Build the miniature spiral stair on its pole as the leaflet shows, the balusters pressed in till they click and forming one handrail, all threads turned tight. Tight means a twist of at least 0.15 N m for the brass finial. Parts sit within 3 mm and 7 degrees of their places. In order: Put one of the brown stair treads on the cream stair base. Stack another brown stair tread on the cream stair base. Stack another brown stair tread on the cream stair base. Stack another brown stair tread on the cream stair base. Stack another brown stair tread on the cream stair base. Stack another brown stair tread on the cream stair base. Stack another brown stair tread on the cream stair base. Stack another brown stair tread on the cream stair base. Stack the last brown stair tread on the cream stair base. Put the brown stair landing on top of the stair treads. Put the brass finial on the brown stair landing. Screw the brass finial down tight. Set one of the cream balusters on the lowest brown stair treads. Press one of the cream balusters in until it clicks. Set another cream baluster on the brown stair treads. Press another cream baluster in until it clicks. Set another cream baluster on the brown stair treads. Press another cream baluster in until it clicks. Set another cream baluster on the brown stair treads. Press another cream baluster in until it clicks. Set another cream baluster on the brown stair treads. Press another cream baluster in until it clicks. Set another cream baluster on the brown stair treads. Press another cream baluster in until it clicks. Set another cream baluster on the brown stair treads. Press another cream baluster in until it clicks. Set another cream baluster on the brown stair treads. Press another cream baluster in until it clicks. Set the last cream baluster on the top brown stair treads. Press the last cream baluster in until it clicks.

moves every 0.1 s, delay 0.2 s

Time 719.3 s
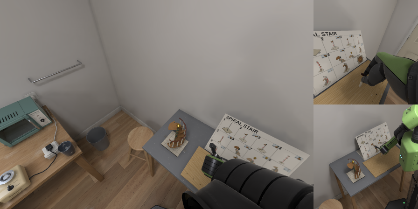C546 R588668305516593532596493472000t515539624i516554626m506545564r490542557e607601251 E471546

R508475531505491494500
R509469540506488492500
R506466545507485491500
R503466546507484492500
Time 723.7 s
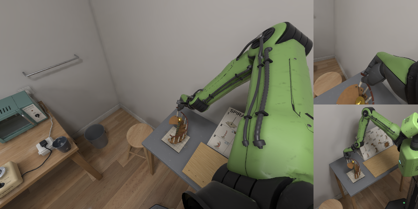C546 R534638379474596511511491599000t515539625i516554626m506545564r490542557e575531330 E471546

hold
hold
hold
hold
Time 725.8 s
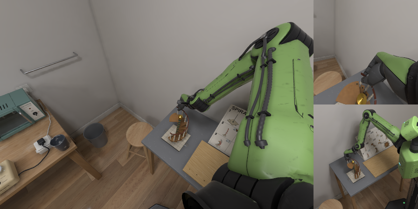C546 R535637379474596512511491599000t515536625i516556626m506545564r490542557e576531329 E471546

Rt500494500m500498504r500499505
Rt500496500m500498505r500498506
Rm500498505r500499506
hold
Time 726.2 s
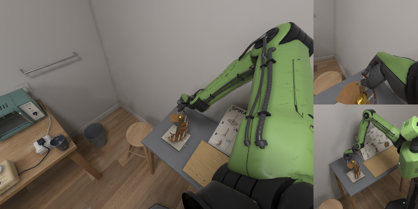C546 R535637379474596512511491599008t515530624i515563625m506543568r490541562e576531329 E471546

Rm500500502
Rm500500502r500500501
Ri500499500r500500501
Rm500500502
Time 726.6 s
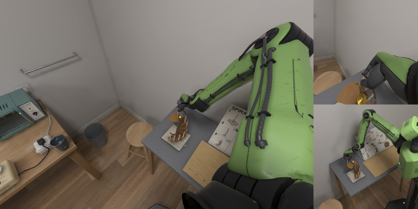C546 R535637379474596512511491599008t515530624i515564625m507542572r490540566e576531329 E471546

Rm500501502
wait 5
Rm500501501
hold
hold
hold
Rt500504500i501496500
hold
Rt500504500i500496500
Rt500504500i500496500
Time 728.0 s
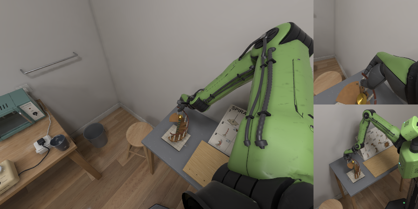C546 R535637379474596512511491599006t515532624i516561625m507544575r490540566e576531329 E471546

Rt500504500i500496500
Rt500504500i501496500
Rt500504500i501496500
Rt500504500i501496500
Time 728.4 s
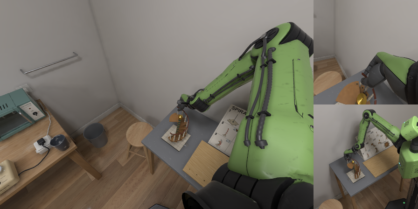C546 R535637379474596512511491599000t515537624i516556625m507544575r490540566e576531329 E471546

Rt500502499i500497499
Rt501506497i501493497m500500497r500500498
Rr500500497
Rt501508498i501493498m500500497
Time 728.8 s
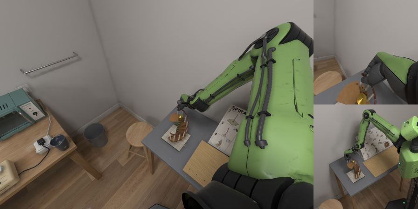C546 R535637379474596512511491599000t515538625i516555626m507544575r490540566e576531329 E471546

Rm500500497r500500497
Rm500500497r500500497
Rm500500497
Rm500500497r500500497
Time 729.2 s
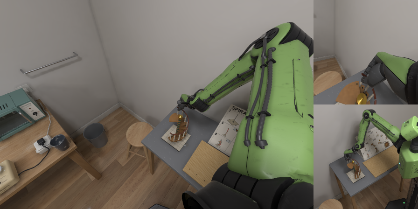C546 R535637379474596512511491599000t515539624i516555626m507544570r490540562e576531329 E471546

hold
Rm500500497r500501498
hold
R500500500500501500500
R500500499501502501500m500501499r500501499
R500500499501503501500
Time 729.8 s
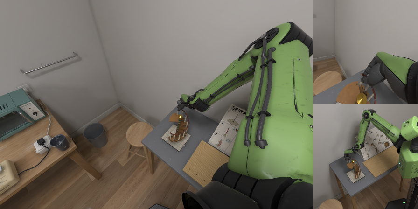C546 R535637379474596512511491599000t515539624i516555626m507544565r490541558e576531329 E471546

R500500499501503501500
R500500499
hold
hold
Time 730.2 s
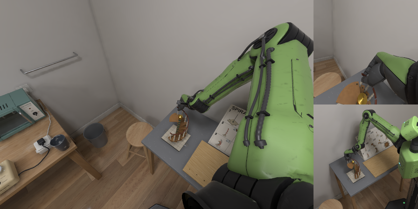C546 R535637379474595514515490598000t515539624i516555626m507545565r490542557e575531329 E471546

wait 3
R500500500
hold
hold
Rt501504498i501495498
Rt500501500i500499500
Rt500499500i500501500
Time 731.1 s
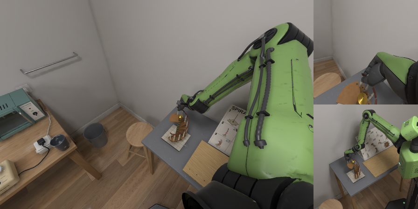C546 R535637379474595514515490598000t515539624i516555626m507545565r490542557e576531329 E471546

Rt500498500i500503500
Rt500497500i499504500
Rt500495500i499506500m500500501r500500501
Rt500494500i499506500m500501503r500499504
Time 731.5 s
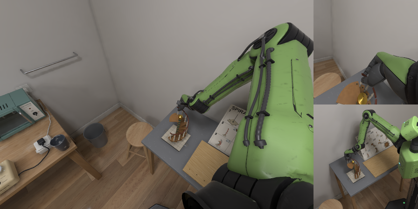C546 R535637379474595514515490598000t515537624i516556626m507545565r490542557e576531329 E471546

Rm500499506r500499505
Rm499499506r500499506
Rm499499503r500499505
Rm500500502
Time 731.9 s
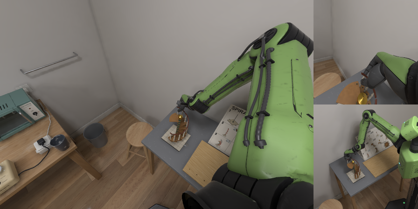C546 R535637379474595514515490598008t515531624i515563626m507545569r490541562e576531329 E471546

Rm500500502
hold
Rm500500502
hold
hold
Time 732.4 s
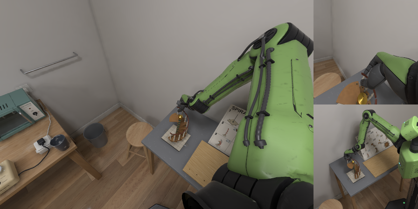C546 R535637379474595514515490598008t515530624i515563626m506544574r490540566e576531329 E471546

R498499499499498500500
R496499499498496500500
R494498499497494500500
R493497498496492501500
R493496497496491501500
R493496497496491501500
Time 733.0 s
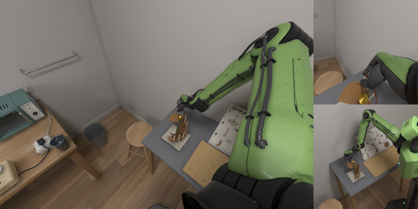C546 R533637378473596509508493599008t515530624i515563626m506544574r490540566e577530328 E471546

R494496497497492501500
R494495497497492501500
R494495496497492501500
R494495496497492501500
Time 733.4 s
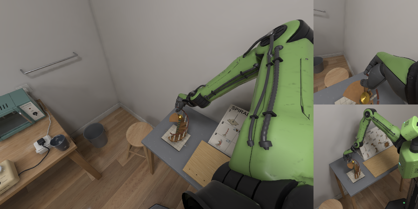C546 R530635376471596500496499600008t515530624i515563626m506544574r490540566e579529327 E471546

R494494497497492502500
R495494497498492502500
R495495497498493501500
R496496497498494501500
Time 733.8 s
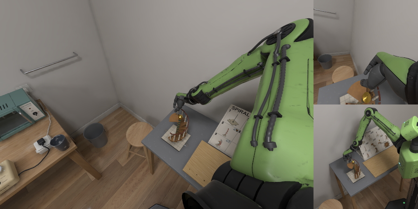C546 R528633375470595492484503599008t515530624i515563626m506544574r490540566e581529326 E471546

R497497498499495501500
R498498498
hold
R499499500500499500500
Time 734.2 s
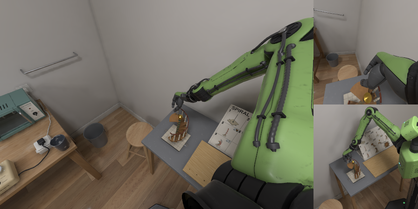C546 R526631373470595488476505597008t515530624i515563626m506544574r490540566e581528325 E471546

hold
R500500500
hold
R500501500
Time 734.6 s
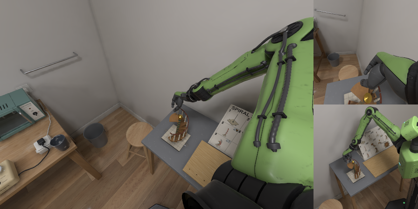C546 R526631373470595488475505597008t515530624i515563626m506544574r490540566e581528325 E471546

R500506500e500507500
R499515500e500515500
R499521500e500521500
R499520501e499520500
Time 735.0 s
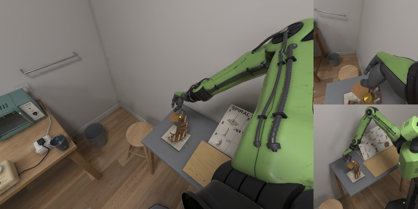C546 R526631373470595488475505597008t515530624i515563626m506544574r490540566e582529325 E471546

R499513501e500513500
hold
Rr500500501
Rm500499501
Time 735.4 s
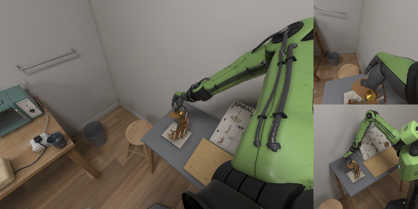C546 R526630374470595488475504597008t515530624i515563626m506544574r490540565e581528325 E471546

Rr500500501
R501501499
Rm499500500
hold
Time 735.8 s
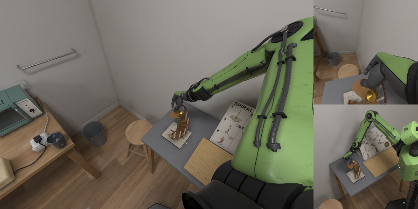C546 R526631374470595488475504597008t515530624i515563626m507543575r490540565e581528325 E471546

Rr500501502
R500502500
R500503500498500500500
R500504499498500499500r500500501
hold
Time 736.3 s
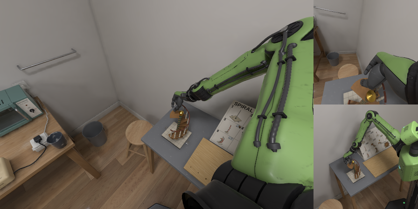C546 R526631374470595488475505597008t515530624i515563626m506543574r490540566e580527326 E471546

Rm501501500
R502503499
Rr500500502
hold
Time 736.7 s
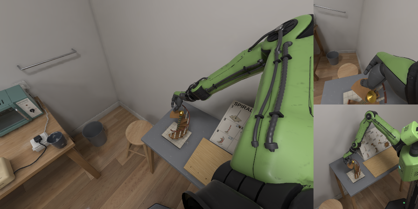C546 R526631374472595488475505597008t515530624i515563626m506544574r490540565e579527327 E471546

hold
hold
hold
hold
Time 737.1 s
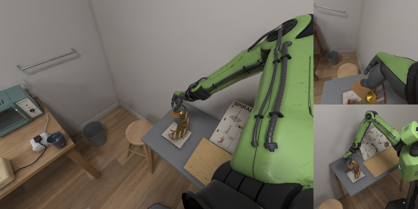C546 R526631374472595488475505597008t515530624i515563626m507544574r490540565e579527327 E471546

Rm499500501r500500503
hold
Rm499499501
hold
hold
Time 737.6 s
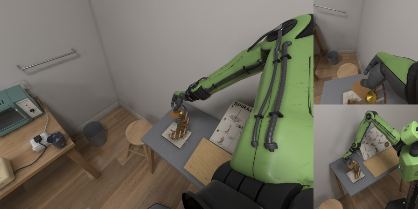C546 R526631374472595488475505597008t515530624i515563626m506544575r490540566e579527327 E471546

hold
Rm501500499
hold
hold
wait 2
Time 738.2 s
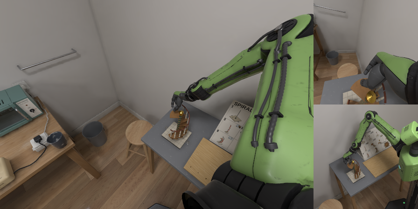C546 R526631374472595488475505597008t515530624i515563626m506543575r490540566e579527327 E471546

Rm500500499r500501502
hold
hold
hold
Rr499500502
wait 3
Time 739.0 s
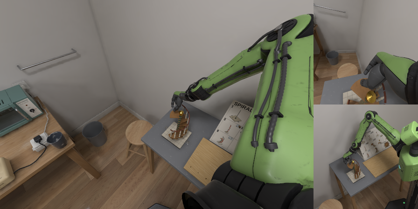C546 R526631374472595488475505597008t515530624i515563626m506544574r490540566e579527327 E471546

hold
hold
Rr500501502
hold
Rr501501502
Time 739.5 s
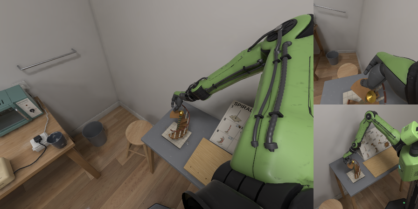C546 R526631374472595488475505597008t515530624i515563626m506544574r490540566e579527327 E471546

Rm500500501
hold
Rr500500502
R502503498
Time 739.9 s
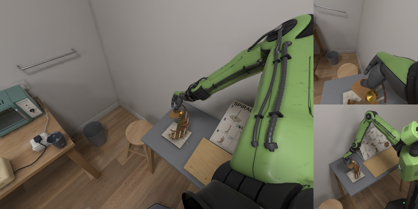C546 R526631374472595488475505597008t515530624i515563626m506544574r491541566e579527327 E471546

R502504497
hold
R502505497m500500499
R502505498498501501500r499500503
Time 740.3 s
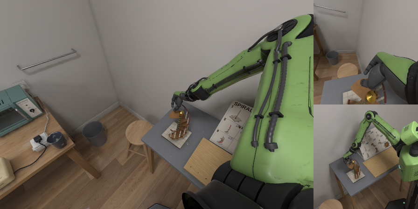C546 R526631374472595488475505597008t515530624i515563626m506544575r490540565e579527327 E471546

R502505498
R502505498498500501500
Rr500500503
R502504497
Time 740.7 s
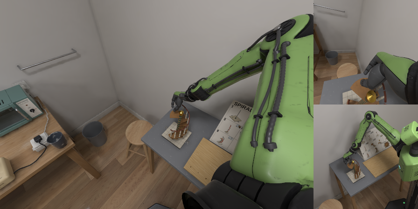C546 R526632375472595488476505597008t515530624i515563626m506544574r490540565e578527327 E471546

hold
Rt500498500i500502500
R501501497496497502500t500489500i500511500m500499501r500500504
R501497497495492503500t500484500i500516500
R501490496495486505500
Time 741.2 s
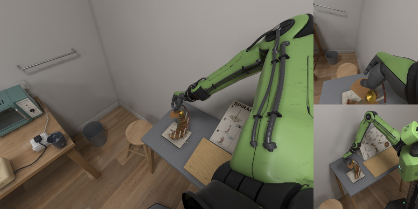C546 R526631374473595487474506596012t515528624i516566626m506544574r490540566e578527327 E471546

R501483495496481505500
R502479493497477505500m500501499r500500499
R503478491498476505500r500500498
R506481491499476505500r500500497
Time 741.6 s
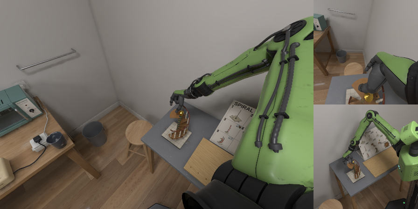C546 R526627372472593476454509588031t515515624i515579626m506543575r490540569e583527323 E471546

R509484491500476504500
R510487490501476504500
R511489488502477503500
R511492487502478503500
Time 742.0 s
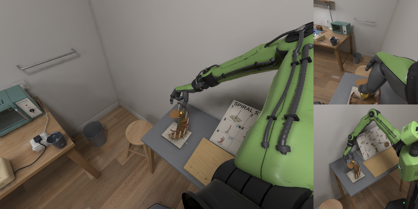C546 R529619368476591467426505567032t515514624i515579626m506544574r490540566e586528321 E471546

R511496488502479502500
R509500491502483501500
R507501495501488500500
R504501497500494500500
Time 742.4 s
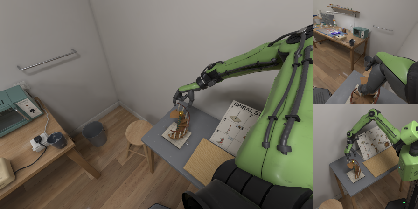C546 R534617363484592464409500541032t515514624i515579626m506544574r490540566e586528322 E471546

R501500499500498500500
hold
hold
hold
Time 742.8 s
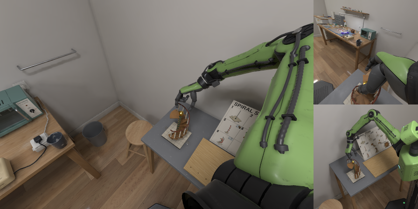C546 R536617362487592464406500533032t515514624i515579626m506544574r490540566e585528322 E471546

B500500493
B500500477
R501501499 B500500457
B500500443
R503500499500500501500 B500500437
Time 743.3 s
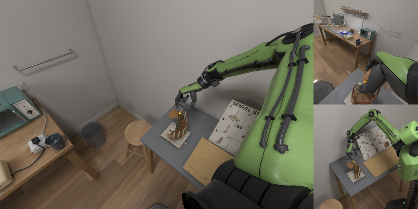C546 R536617362487592463406500533032t515514624i515579626m506544574r490540566e588528320 E471546

B500500439
B500500449
B500500464
R497500500 B500500483
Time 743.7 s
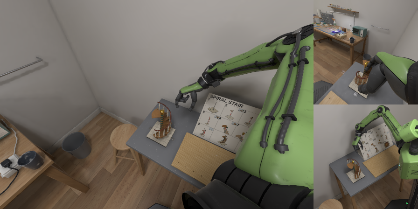C546 R536617362486592464406499533032t515514624i515579626m506544574r490540566e587529321 E471546

hold
hold
R498500501
hold
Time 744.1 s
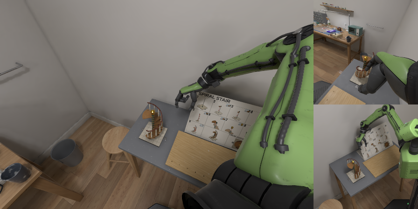C546 R536617362486592464406499533032t515514624i515579626m506544574r490540566e586529322 E471546

hold
hold
hold
hold
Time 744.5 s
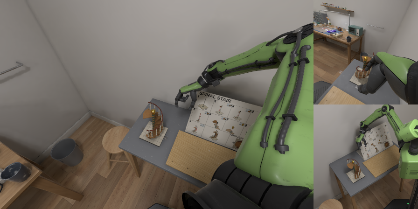C546 R536617362486592463406499533032t515514624i515579626m506544574r490540566e585528322 E471546

hold
hold
hold
hold
